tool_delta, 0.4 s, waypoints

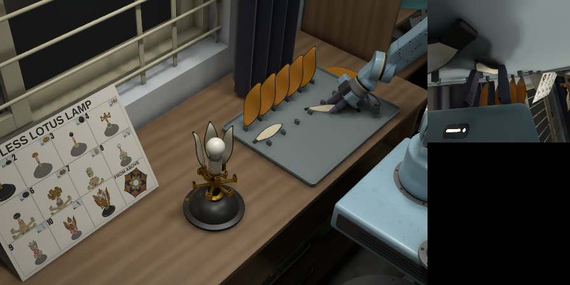R 389 1119 1384, -61 79 -3, 6 0 -100, 35. Base. Camera 1139, 1 67 74, 100 -2 0

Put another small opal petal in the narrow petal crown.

R500499500500500500465 B500500500
